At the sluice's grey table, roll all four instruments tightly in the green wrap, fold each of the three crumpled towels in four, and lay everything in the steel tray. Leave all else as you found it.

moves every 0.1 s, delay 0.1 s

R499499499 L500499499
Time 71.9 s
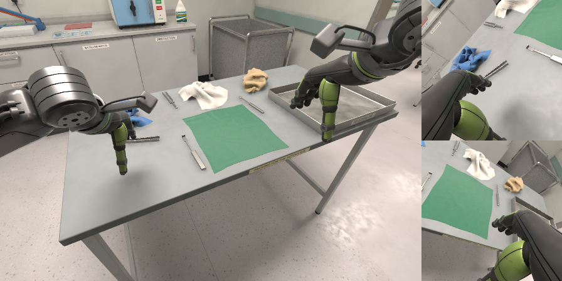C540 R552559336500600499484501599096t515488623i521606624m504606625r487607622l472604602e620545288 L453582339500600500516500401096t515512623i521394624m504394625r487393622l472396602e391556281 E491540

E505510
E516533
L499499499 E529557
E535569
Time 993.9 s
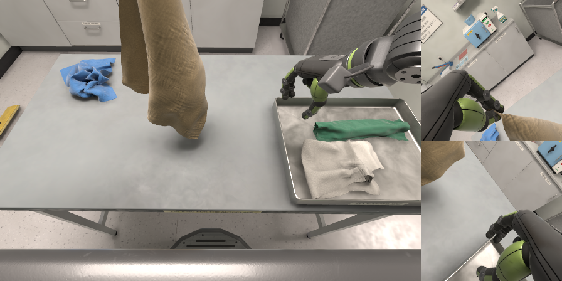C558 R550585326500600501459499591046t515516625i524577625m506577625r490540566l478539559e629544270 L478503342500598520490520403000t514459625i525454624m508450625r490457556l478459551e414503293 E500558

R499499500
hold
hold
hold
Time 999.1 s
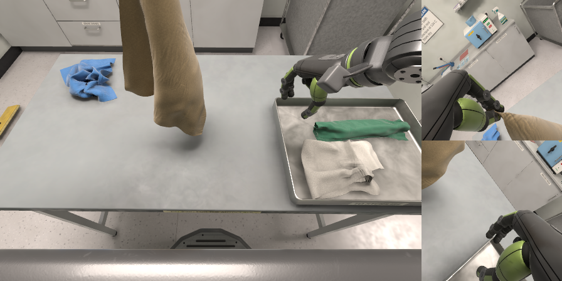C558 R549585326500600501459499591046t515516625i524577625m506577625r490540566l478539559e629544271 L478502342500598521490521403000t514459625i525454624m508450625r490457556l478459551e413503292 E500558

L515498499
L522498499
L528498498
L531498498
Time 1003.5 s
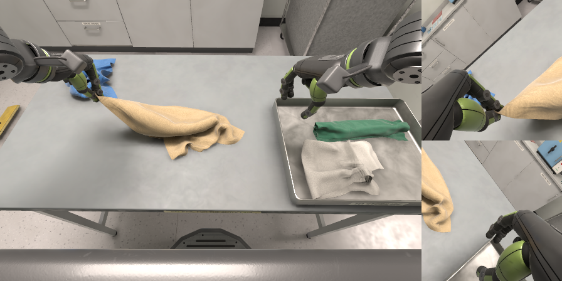C558 R549585326500600501459499591046t515516625i524577625m506577625r490540566l478539559e630544271 L432592339500600502490502401000t514459625i525454624m508450625r490457556l478459551e373548263 E500558

L477524499
L477524499499500500500
L478524498
L478523499
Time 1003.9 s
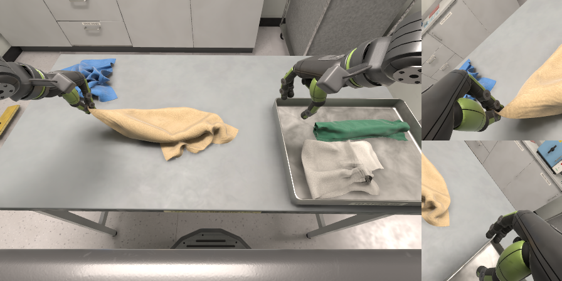C558 R549585326500600501459499591046t515516625i524577625m506577625r490540566l478539559e630544271 L423602339500600500490500401000t514459625i525454624m508450625r490457556l478459551e371550256 E500558

L481521499
L484518499
L489512500
L493507500
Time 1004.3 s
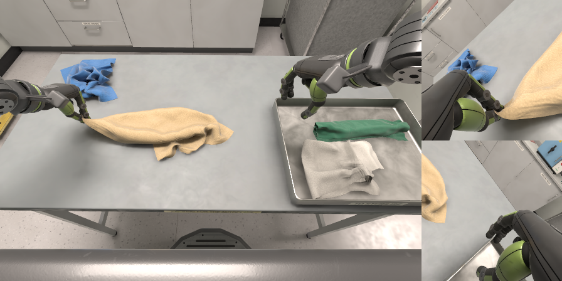C558 R550585326500600501459499591046t515516625i524577625m506577625r490540566l478539559e630544271 L414612339500600500490500401000t514459625i525454624m508450625r490457556l478459551e370551252 E500558

L497503499
hold
hold
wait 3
L501498500
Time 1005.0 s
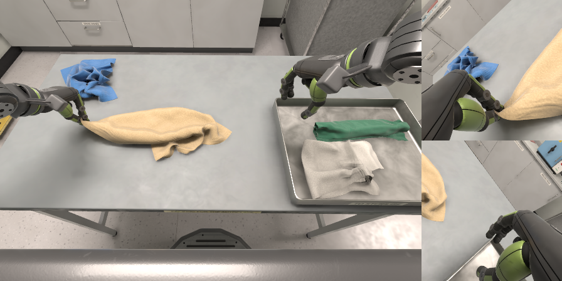C558 R550585326500600501459499591046t515516625i524577625m506577625r490540566l478539559e630544271 L412614339500600500490500401000t514459625i525454624m508450625r490457556l478459551e370552251 E500558

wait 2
L501499499
hold
R500500499t500501500
R496500499t501508499i499497500m500496499r500500499l501500500
R491501498499501500500t500503500i500497500m500497500r500500499
R483503497499503500500t501509499i500495500m500495499
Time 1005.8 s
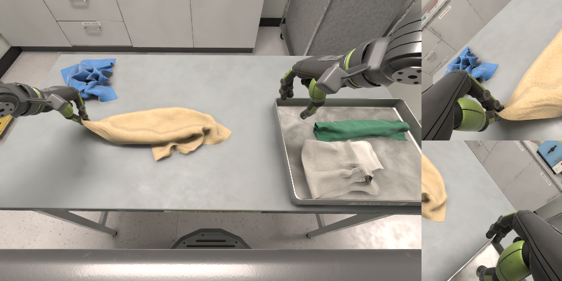C558 R549586326500600501459499591044t515518624i524577625m506577625r490540566l478539559e629544272 L413614339500600500490500401000t514459625i525454624m508450625r490457556l478459551e370552251 E500558

R475504497500504500500t500498500i500499500m500499500r500500501
R467506497500505500500t500498500
R463507496500505500500
R462507496500506500500
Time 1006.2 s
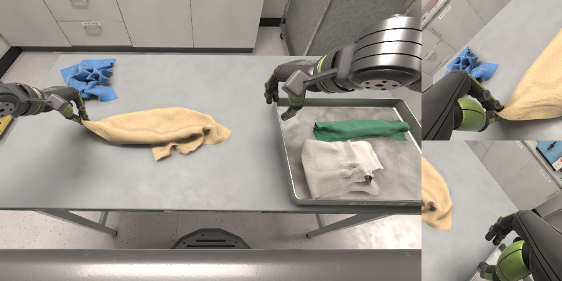C558 R538588325500600500464500593038t515521624i524574625m506573625r490540566l479539559e622543283 L413614339500600500490500401000t514459625i525454624m508450625r490457556l478459551e370552251 E500558

R462507496500506500500m500501500e463494538
R462507495500506500500e459495536
R461506495501506500500
R462506495500506501500
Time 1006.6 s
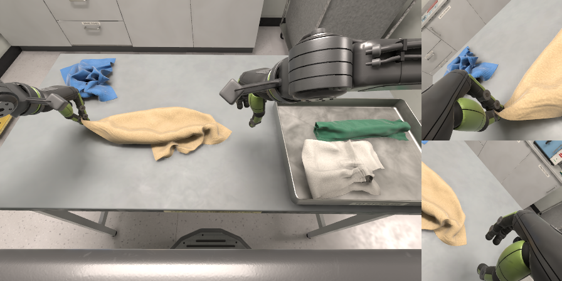C558 R524590324500600500471500596039t515520624i523574625m506574625r490540566l479539559e606541300 L413614339500600500490500401000t514459625i525454624m508450625r490457556l478459551e370552251 E500558

R462508495500506501500
R464508495500505500500
R465509495500505500500
R467511494500506500500e456505514
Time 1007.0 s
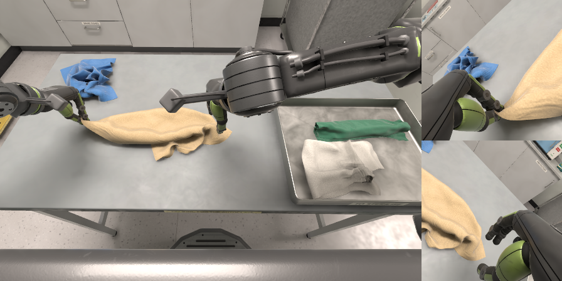C558 R505594322500600500481500598040t515520624i523574625m506574625r490540566l479539559e586542312 L413614339500600500490500401000t514459625i525454624m508450625r490457556l478459551e370552251 E500558

R468512493500506500500e455503510
R470513493500506500500
R471514492500505500500
R472514492501505501500
